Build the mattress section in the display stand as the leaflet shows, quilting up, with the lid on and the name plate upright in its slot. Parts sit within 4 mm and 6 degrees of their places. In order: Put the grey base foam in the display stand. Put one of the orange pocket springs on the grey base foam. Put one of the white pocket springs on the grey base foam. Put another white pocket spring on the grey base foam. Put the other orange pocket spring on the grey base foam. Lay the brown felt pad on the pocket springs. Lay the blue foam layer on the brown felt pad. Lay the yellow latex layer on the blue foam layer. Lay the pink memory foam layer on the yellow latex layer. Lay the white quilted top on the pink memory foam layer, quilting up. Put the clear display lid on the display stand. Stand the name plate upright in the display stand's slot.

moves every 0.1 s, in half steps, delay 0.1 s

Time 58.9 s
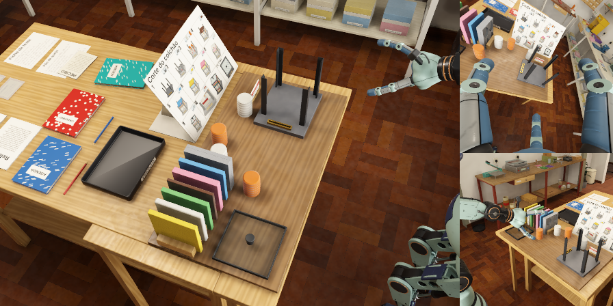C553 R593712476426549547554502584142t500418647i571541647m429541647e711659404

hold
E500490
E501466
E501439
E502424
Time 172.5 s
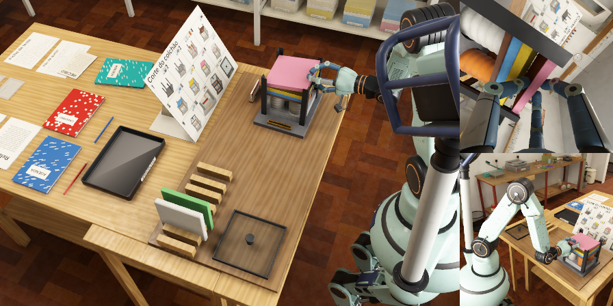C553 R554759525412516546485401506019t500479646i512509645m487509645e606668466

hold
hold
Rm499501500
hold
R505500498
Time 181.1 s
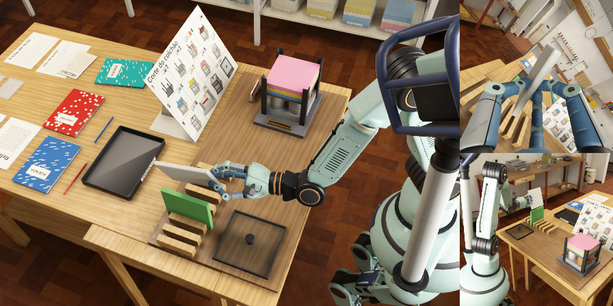C553 R477739415403510523519468593012t500482646i509507644m491507644e583661417

R538484599524498488500
R541488598524498488500
R542490600524498488500
R543492599526498489500
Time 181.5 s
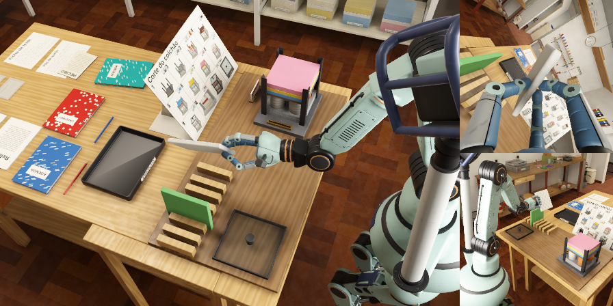C553 R486735439404514522512448585012t500482646i509507644m491507644e596656424

R544492597527500487500
R544494595527502487500
R548494596527502487500
R551494593526502489500
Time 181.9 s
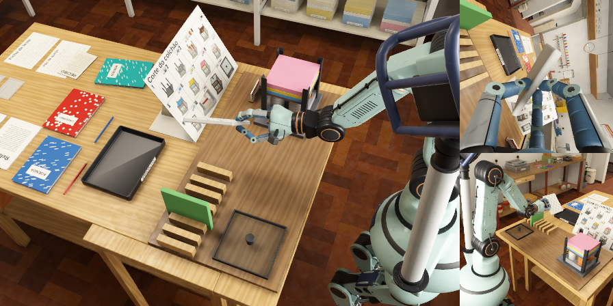C553 R496734460405518525506431573012t500482646i509507644m491507644e605654426

R556496593526502489500
R561498586526504489500
R564498583526504489500
R567498580526502489500
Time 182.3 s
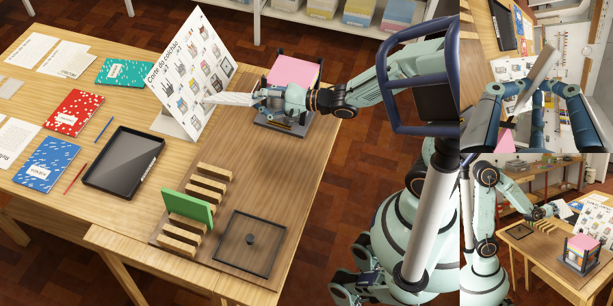C553 R509733480407521530500418558012t500482646i509507644m491507644e609654425

R572500580526502489500
R572502574526504489500
R574502574526504489500
R578500574525502491500
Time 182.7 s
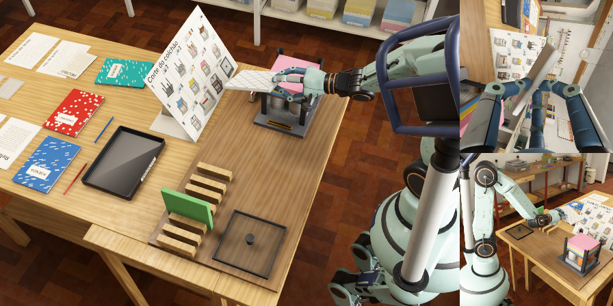C553 R525733497409523536493409540012t500482646i509507644m491507644e610654425

R577502573525502491500
R577502571525502491500
R579506572525504491500
R581514568525504491500
